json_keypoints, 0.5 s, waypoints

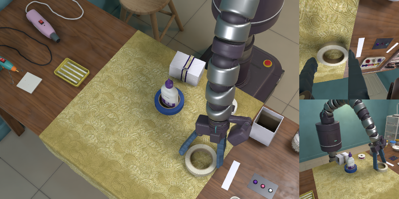R 669 294 38, 30 26 -92, -32 93 16, 116. Camera 1160 486 1448, -34 -33 -88, -61 79 -6
{"arm": {"points": [633.6, 263.1, 147.9, 691.2, 230.5, 26.9, 647.8, 357.5, 48.4]}}

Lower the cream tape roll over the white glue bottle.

{"arm": {"points": [632.3, 262.2, 135.6, 690.6, 229.5, 14.9, 647.2, 356.6, 36.1]}}
